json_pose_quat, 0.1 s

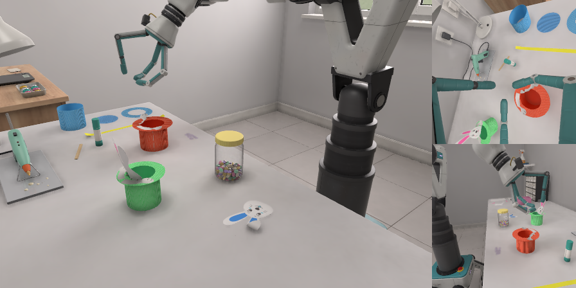R 566 -304 178, 61 -11 -79, -77 15 -62, 38, tips 0 -26 167, 22 12 167, -22 13 168. Base. Camera 816 581 413, -46 -78 -42, -86 51 0
{"arm": {"position": [0.566, -0.304, 0.178], "rotation": [0.209, -0.601, 0.730, -0.250], "gripper": 0.038, "thumb": [0.000, -0.026, 0.167], "index": [0.022, 0.012, 0.167], "middle": [-0.022, 0.013, 0.168]}, "base": [0.000, 0.000, 0.000]}

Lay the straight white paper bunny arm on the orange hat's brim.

{"arm": {"position": [0.566, -0.304, 0.180], "rotation": [0.209, -0.600, 0.730, -0.252], "thumb": [0.000, -0.025, 0.167], "middle": [-0.022, 0.013, 0.167]}}
